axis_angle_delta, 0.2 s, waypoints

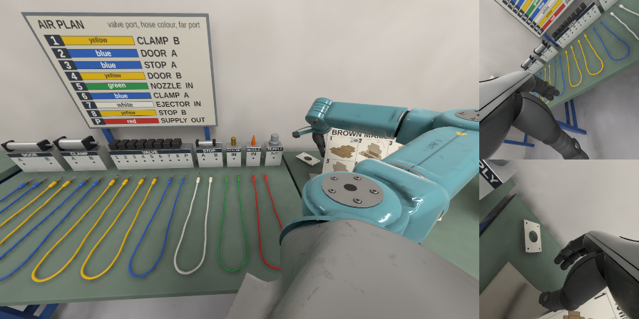R 122 -733 967, -41 -10 -91, 24 -97 0, 52, tips 15 13 124, 21 80 126, 4 80 126. L 409 232 1093, 10 3 -99, -79 61 -6, 96, tips 15 13 122, 21 -104 125, 4 -106 125. Base. Head -60 36. Camera 136 -76 1319, 41 -71 -58, -87 -50 0

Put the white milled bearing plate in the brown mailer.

right position: 0.0 -0.1 0.1; rotation: -0.61 -0.35 -0.71 0.7; gripper: 5.2; thumb: -0.1 0.0 0.0; index: 0.0 0.0 0.0; middle: 0.0 -0.1 0.0
left position: 0.0 0.0 0.0; thumb: 0.0 0.0 0.1; index: 0.0 -0.2 -0.1; middle: 0.0 0.0 0.0
base: 0.0 0.0 0.0
